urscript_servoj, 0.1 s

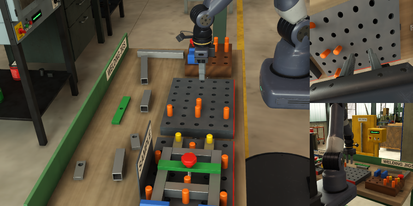R joints -23 26 105 0 50 23, 398 142 136, -1 0 -100, -1 -100 0, 35. Torso joints 526. Base. Camera 315 1428 842, 17 -82 -54, -98 -17 -6
servoj([-0.3953, 0.4529, 1.8267, 0.0029, 0.8680, 0.4000])
rq_move(174)
set_torso([0.526])
set_base([0.000, 0.000, 0.0000])

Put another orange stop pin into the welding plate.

servoj([-0.2573, 0.4067, 1.8962, -0.0047, 0.8472, 0.2666])
set_base([0.000, 0.000, 0.0001])
